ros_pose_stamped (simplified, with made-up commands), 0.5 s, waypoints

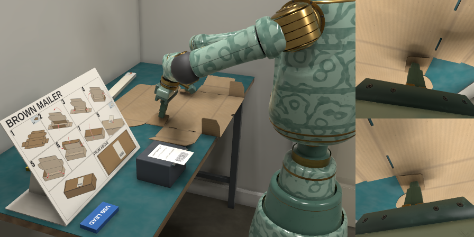R 583 -245 28, 25 3 -97, -12 99 0, 0. L 547 49 31, 24 3 -97, -11 99 1, 0. Base. Camera -146 1273 688, 41 -80 -43, -89 -46 1
right_pose: {position: {x: 0.5826, y: -0.2452, z: 0.0281}, orientation: {x: -0.059, y: 0.990, z: 0.007, w: 0.125}}
right_gripper: {position: 0.0000}
left_pose: {position: {x: 0.5469, y: 0.0488, z: 0.0311}, orientation: {x: -0.055, y: 0.991, z: 0.009, w: 0.119}}
left_gripper: {position: 0.0000}
base: {forward: 0.0000, left: 0.0000, turn_left: 0.000}

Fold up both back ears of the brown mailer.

right_pose: {position: {x: 0.5376, y: -0.2233, z: 0.0981}, orientation: {x: -0.205, y: 0.973, z: 0.023, w: 0.107}}
right_gripper: {position: 0.0421}
left_pose: {position: {x: 0.5019, y: 0.0706, z: 0.1011}, orientation: {x: 0.102, y: 0.990, z: 0.006, w: 0.102}}
left_gripper: {position: 0.0335}
base: {forward: 0.0002, left: -0.0002, turn_left: 0.000}
